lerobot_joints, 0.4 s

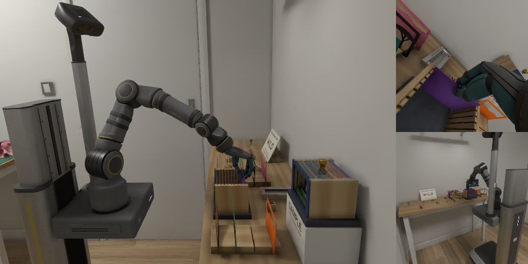R joints -65 28 -75 110 52 26 -33, 545 6 919, 8 -4 -100, 99 -10 8, 0, tips 13 31 104, 20 43 105, 5 44 105. Torso joints 456. Base. Camera 465 -865 1296, -8 97 -24, 100 7 -5
{"j1.pos": -64.6, "j2.pos": 28.4, "j3.pos": -74.7, "j4.pos": 110.4, "j5.pos": 52.4, "j6.pos": 25.8, "j7.pos": -33.4, "grip.pos": 0, "thumb_x.pos": 12.8, "thumb_y.pos": 31.1, "thumb_z.pos": 104.2, "index_x.pos": 20.3, "index_y.pos": 42.6, "index_z.pos": 105.3, "middle_x.pos": 5.4, "middle_y.pos": 44.5, "middle_z.pos": 105.1, "t1.pos": 456.0, "forward.pos": 0.0, "left.pos": 0.0, "turn_left.pos": 0.0}

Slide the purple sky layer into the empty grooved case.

{"j1.pos": -67.2, "j2.pos": 31.2, "j3.pos": -77.9, "j4.pos": 105.1, "j5.pos": 49.7, "j6.pos": 31.3, "j7.pos": -27.1, "grip.pos": 2, "thumb_x.pos": 12.8, "thumb_y.pos": 29.5, "thumb_z.pos": 104.2, "index_x.pos": 20.3, "index_y.pos": 44.1, "index_z.pos": 105.3, "middle_x.pos": 5.4, "middle_y.pos": 46.0, "middle_z.pos": 105.1, "t1.pos": 456.1, "forward.pos": 0.0, "left.pos": 0.0, "turn_left.pos": 0.0}
